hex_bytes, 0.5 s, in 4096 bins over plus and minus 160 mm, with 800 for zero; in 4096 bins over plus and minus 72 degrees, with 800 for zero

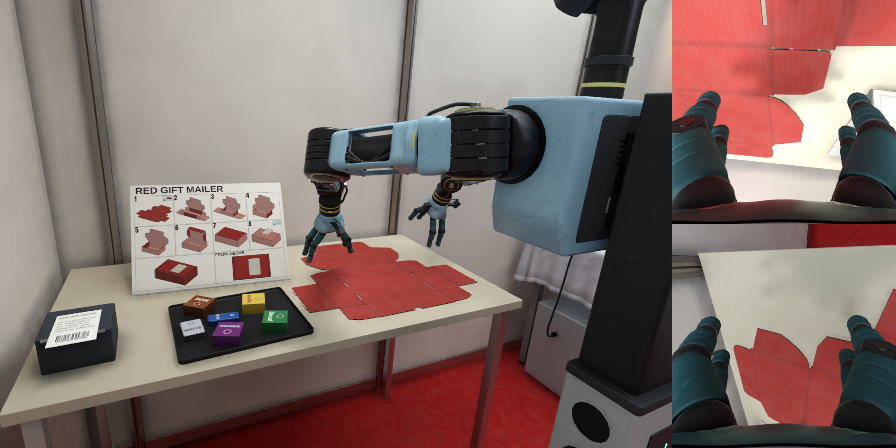R 324 388 1284, -19 89 42, 37 47 -81, 112, tips 19 -66 131, 19 66 131, -19 66 131, -19 -66 131. L -6 408 1092, 0 97 26, -91 10 -40, 112, tips 19 66 131, 19 -66 131, -19 -66 131, -19 66 131. Base. Camera 1273, 1 28 96, 100 -4 0

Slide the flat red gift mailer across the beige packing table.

7C596A9EE8008008000008008008008008008008008008008008008008E5817A31800800800000800800800800800800800800800800800800800800800
